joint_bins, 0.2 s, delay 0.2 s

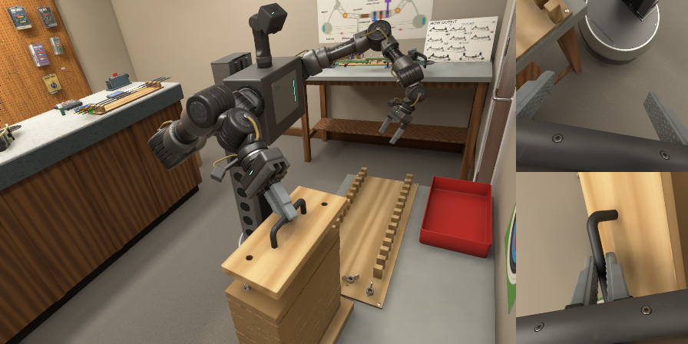R joints 138 85 -103 86 -76 -22 5, 512 -743 400, 70 -39 -60, -63 6 -77, 11. L joints 112 23 -143 88 -38 53 -166, 500 215 125, -44 -30 -85, -57 82 0, 110. Torso joints 643. Base. Camera 761 -1162 785, -51 70 -50, 85 51 -14

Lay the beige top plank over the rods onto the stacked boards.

128 128 128 128 128 128 128 0 128 128 128 129 128 128 128 255 128 128 128 128
